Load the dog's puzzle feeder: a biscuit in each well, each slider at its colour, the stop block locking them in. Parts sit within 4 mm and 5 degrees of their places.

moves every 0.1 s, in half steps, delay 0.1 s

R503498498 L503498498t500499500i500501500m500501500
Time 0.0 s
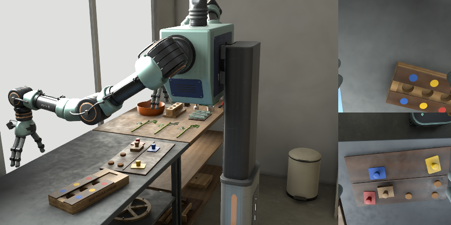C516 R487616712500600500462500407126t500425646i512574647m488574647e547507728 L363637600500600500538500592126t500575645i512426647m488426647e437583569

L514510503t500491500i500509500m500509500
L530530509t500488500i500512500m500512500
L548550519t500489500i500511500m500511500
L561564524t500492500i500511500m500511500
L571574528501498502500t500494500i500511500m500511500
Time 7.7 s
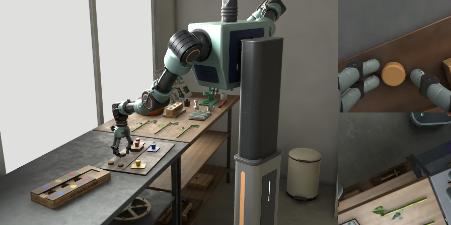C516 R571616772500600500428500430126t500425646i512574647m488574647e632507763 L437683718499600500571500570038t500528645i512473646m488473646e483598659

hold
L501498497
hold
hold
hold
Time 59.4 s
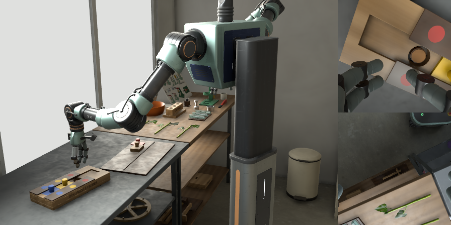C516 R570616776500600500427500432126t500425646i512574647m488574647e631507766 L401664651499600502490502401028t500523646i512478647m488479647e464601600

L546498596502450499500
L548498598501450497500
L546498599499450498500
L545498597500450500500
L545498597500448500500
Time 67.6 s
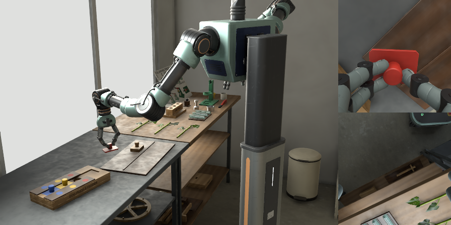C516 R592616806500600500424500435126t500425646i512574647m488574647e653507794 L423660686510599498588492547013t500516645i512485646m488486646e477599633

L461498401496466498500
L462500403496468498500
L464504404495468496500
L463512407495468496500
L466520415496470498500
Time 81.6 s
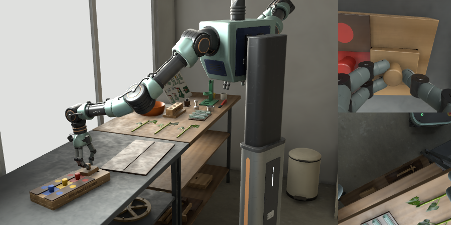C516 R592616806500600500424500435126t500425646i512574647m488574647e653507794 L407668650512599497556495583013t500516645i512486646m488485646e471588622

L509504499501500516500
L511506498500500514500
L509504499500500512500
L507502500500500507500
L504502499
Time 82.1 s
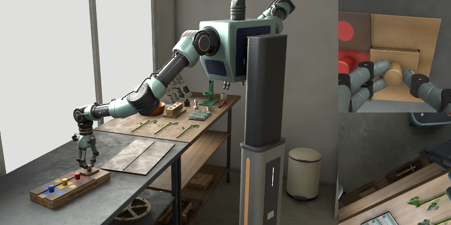C516 R592616806500600500424500435126t500425646i512574647m488574647e652507794 L408670650500600497556502583013t500516645i512486646m488485646e475587614

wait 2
Lt500489496i500508497m500510496
Lt500496499i500503499m500503499
Lt500501500i500499500m500499500
Lt500502500i500498500m500498500
Lt500503500i500497500m500497500
Lt500503500i500497500m500497500
hold
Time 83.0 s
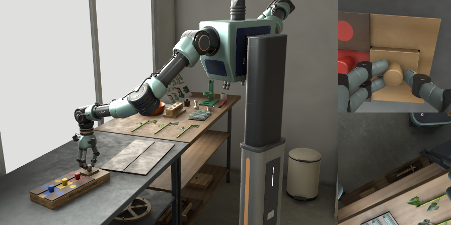C516 R592616806500600500424500435126t500425646i512574647m488574647e652507794 L408670650500600497556502583019t500518645i512483646m488482647e475588615

Lt500501500
L502494499t500503500i500495500m500496500
L502480499t500512500i500487500m500488500
L502460499t500513500i500487500m500488500
L499434498i500490500m500491500
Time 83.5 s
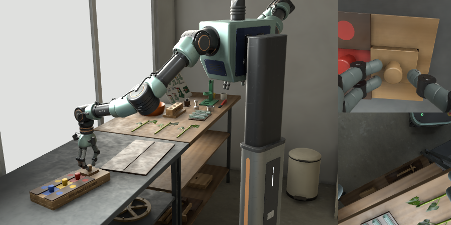C516 R592616806500600500424500435126t500425646i512574647m488574647e653507794 L408666650500600497556502583041t500530645i512472647m488471647e474585612

L493416497
L482410495
L474416493
L471432495
L475454495
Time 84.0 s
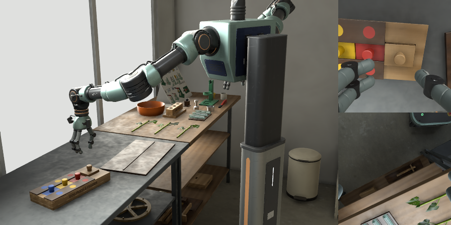C516 R592616806500600500424500435126t500425646i512574647m488574647e652507794 L403646649500600497556502583049t500534645i512467647m488467647e467570607

L486478497
L496492498
hold
hold
hold
hold
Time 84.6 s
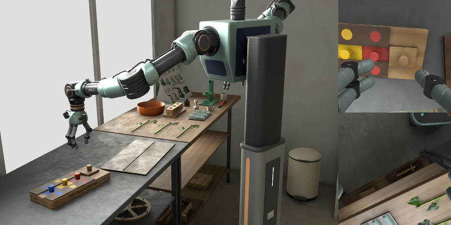C516 R592616806500600500424500435126t500425646i512574647m488574647e653507794 L401643648500600497556502583049t500534645i512467647m488467647e466569608

L504498499
hold
L504496499
hold
hold
hold
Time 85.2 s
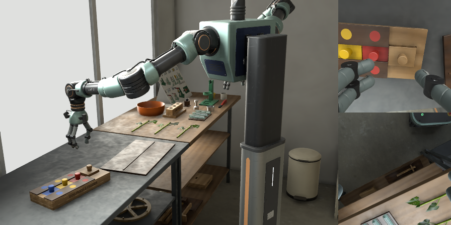C516 R592616806500600500424500435126t500425646i512574647m488574647e653507794 L401643649500600497556502583049t500534645i512467647m488467647e466569607

hold
hold
L502498499
hold
hold
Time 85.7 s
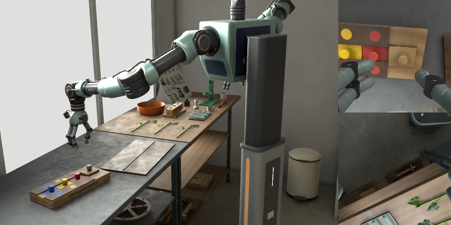C516 R592616806500600500424500435126t500425646i512574647m488574647e653507794 L401643649500600497556502583049t500534645i512467647m488467647e466569607

hold
hold
hold
hold
hold
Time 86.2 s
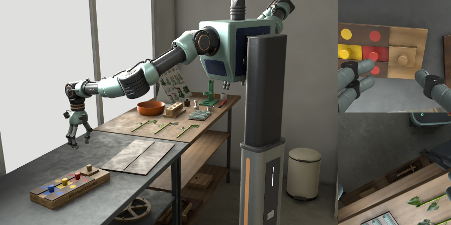C516 R592616806500600500424500435126t500425646i512574647m488574647e653507794 L401643649500600497556502583049t500534645i512467647m488467647e466569607

done
